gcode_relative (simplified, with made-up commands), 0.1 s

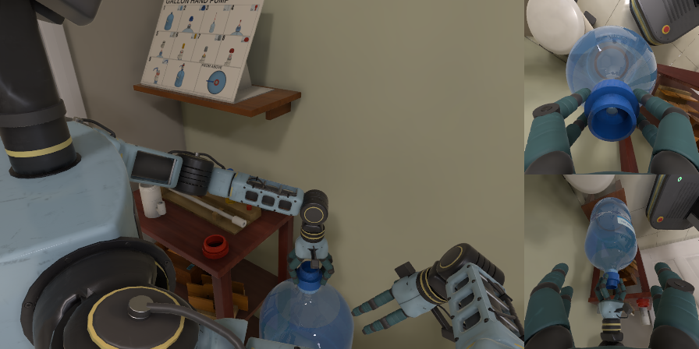R 544 -130 895, -2 54 -84, -100 -3 0, 112, tips 19 -66 131, 19 66 131, -19 66 131, -19 -66 131. L 539 99 791, 0 0 -100, -82 57 0, 54, tips 19 35 131, 19 -35 131, -19 -36 131, -19 37 131. Base. Camera 79 -408 1453, 47 75 -46, 85 -53 -1

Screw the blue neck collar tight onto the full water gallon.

T2 G91 G1 X0.0 Y0.0 Z0.0 A-0.1 B0.0 C-11.8 S38.7
T2 M100 (index) 1.0 -0.6 0.1
